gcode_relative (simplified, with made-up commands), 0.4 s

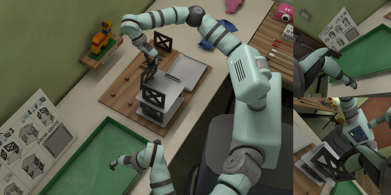R 495 -196 278, 0 11 -99, -94 33 4, 2, tips 12 31 104, 17 46 105, 3 46 105. L 483 285 245, 0 0 -100, -100 0 0, 81, tips 13 10 103, 18 -89 104, 3 -90 105. Base. Camera 308 810 1478, 11 -57 -82, -98 -21 1

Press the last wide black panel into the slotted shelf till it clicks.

T1 G91 G1 X0.1 Y-0.7 Z-7.6 A-1.4 B0.9 C-0.1 S0.4
